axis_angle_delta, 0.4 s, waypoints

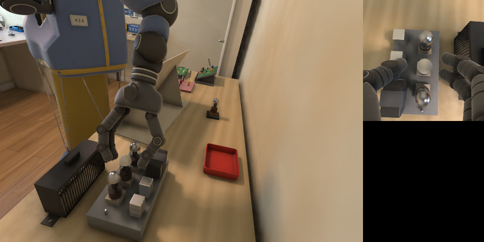R 842 -189 925, 32 -42 -85, -80 -60 -1, 57, tips 0 -40 176, 15 39 178, -15 39 178. Camera 1163 -349 1251, -60 61 -52, 65 75 12

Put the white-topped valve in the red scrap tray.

position: -0.1 0.0 -1.3; rotation: -0.46 0.45 -0.76 0.4; gripper: 4.1; thumb: 0.0 0.8 0.0; index: 0.0 -0.8 0.0; middle: 0.0 -0.9 0.0
